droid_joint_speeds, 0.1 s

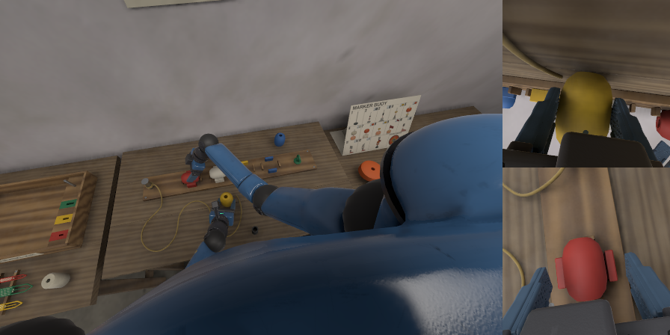R joints -22 26 68 29 -75 -63, 580 96 97, 11 55 -83, 99 -15 3, 82. L joints -47 -21 101 -34 -32 -138, 394 -18 42, 74 -35 -57, 43 90 0, 57. Torso joints 747. Base. Camera 94 -23 855, 46 -18 -87, -36 -93 0

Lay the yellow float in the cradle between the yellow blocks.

[0.30, -0.39, 0.92, -0.43, -0.37, -0.67, 0.13, 0.26, 0.25, 0.32, 1.11, -0.52, -0.46, 0.46, -0.001, 0.000, 0.000, 0.00]
